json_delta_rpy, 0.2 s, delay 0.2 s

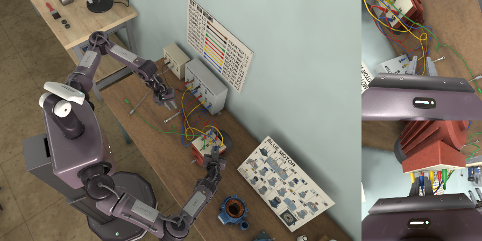R 628 -117 194, 49 77 -42, -84 54 0, 11. L 497 161 279, 33 -23 -92, -87 31 -39, 23. Base. Camera 250 -576 1520, 18 45 -87, 93 -38 0

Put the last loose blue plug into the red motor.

{"right": {"position": {"x": -0.2, "y": 0.2, "z": -13.5}, "grip": 0.00}, "left": {"position": {"x": -0.5, "y": 0.1, "z": 0.2}}}
